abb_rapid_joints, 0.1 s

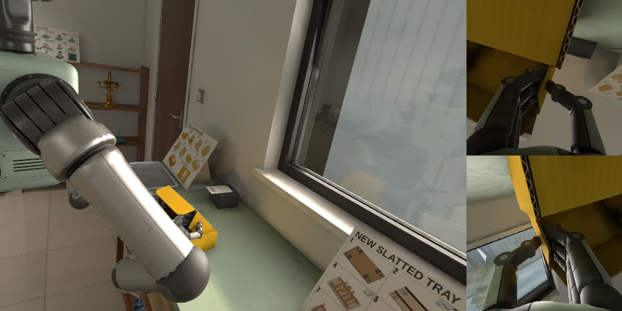R joints 37 40 -113 106 75 -19 -46, 504 -95 123, 94 34 -7, -33 94 13, 0, tips 0 -13 143, 23 0 145, 0 2 146, -23 5 145. L joints 39 41 -117 105 77 -21 -43, 504 110 119, 94 -32 -8, 31 94 -15, 0, tips 0 9 143, 23 -4 146, 0 -6 145, -23 -6 146. Torso joints 834. Base. Camera -19 -787 669, 65 69 -31, 75 -64 15
T_ROB_R: MoveAbsJ [36.9,40.3,-113.4,105.5,75.1,-19.4,-45.7], vmax, fine, tool0;
T_ROB_R: g_MoveTo 0.0;
T_ROB_R: Set_thumb [0.0,-12.6,143.0];
T_ROB_R: Set_index [23.0,0.1,144.9];
T_ROB_R: Set_middle [0.0,2.5,145.6];
T_ROB_R: Set_ring [-23.0,5.0,145.5];
T_ROB_L: MoveAbsJ [38.9,40.8,-116.8,105.3,77.4,-20.7,-43.1], vmax, fine, tool0;
T_ROB_L: g_MoveTo 0.0;
T_ROB_L: Set_thumb [0.0,9.5,143.0];
T_ROB_L: Set_index [23.0,-4.1,146.3];
T_ROB_L: Set_middle [0.0,-5.5,145.5];
T_ROB_L: Set_ring [-23.0,-6.4,145.6];
Set_torso [834.0];
Set_base [0.0,0.0,0.0];

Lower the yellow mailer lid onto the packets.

T_ROB_R: MoveAbsJ [32.1,38.6,-110.5,98.9,75.0,-12.7,-44.6], vmax, fine, tool0;
T_ROB_R: Set_thumb [0.0,7.4,133.0];
T_ROB_R: Set_index [23.0,-10.0,138.9];
T_ROB_R: Set_middle [0.0,-9.6,138.5];
T_ROB_R: Set_ring [-23.0,-9.4,139.2];
T_ROB_L: MoveAbsJ [34.1,39.2,-113.7,98.9,77.6,-13.4,-43.1], vmax, fine, tool0;
T_ROB_L: g_MoveTo 0.4;
T_ROB_L: Set_thumb [0.0,-11.2,132.2];
T_ROB_L: Set_index [23.0,9.9,139.3];
T_ROB_L: Set_middle [0.0,4.7,141.0];
T_ROB_L: Set_ring [-23.0,8.6,139.6];
Set_base [0.1,0.0,0.0];
